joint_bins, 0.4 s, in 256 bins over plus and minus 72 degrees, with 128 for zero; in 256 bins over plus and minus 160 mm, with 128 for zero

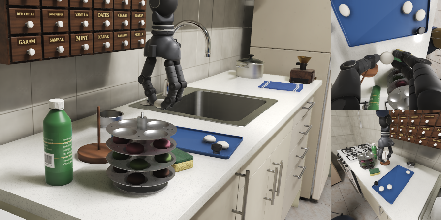R joints -24 131 23 124 -63 26 0, 597 -429 1066, 0 -1 -100, -84 54 0, 30, tips 0 -26 176, 15 26 178, -15 27 178. Torso joints 641. Camera 501 608 1307, 7 -96 -25, -100 -9 4

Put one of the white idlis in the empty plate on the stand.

121 138 146 127 128 135 143 25 128 128 128 128 128 128 128 128 128 129
